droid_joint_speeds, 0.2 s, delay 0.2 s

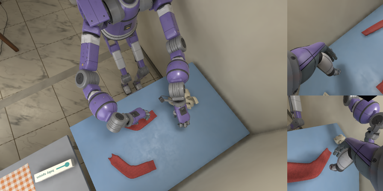R joints 84 38 -38 65 93 -91 -94, 585 -222 895, 22 10 -97, -25 97 4, 36, tips 15 21 124, 21 72 125, 4 72 125, -12 73 122. L joints 91 -5 -46 52 17 -71 36, 695 -44 896, 3 0 -100, -100 8 -3, 36, tips 15 -21 125, 21 -72 125, 4 -73 126, -12 -73 122. Torso joints 405. Base. Camera 765 -315 1785, -31 19 -93, 51 86 1

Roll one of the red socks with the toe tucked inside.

[-0.01, 0.01, 0.00, 0.05, 0.00, 0.01, 0.03, 0.62, 0.000, 0.000, 0.000, 0.000, 0.000, 0.000, 0.000, 0.000, 0.000, 0.000, 0.000, 0.000, -0.02, 0.02, 0.00, 0.07, 0.00, -0.03, 0.01, 0.63, 0.000, 0.000, 0.000, 0.000, 0.000, 0.000, 0.000, 0.000, 0.000, 0.000, 0.000, 0.000, 0.000, 0.149, -0.152, -0.17]
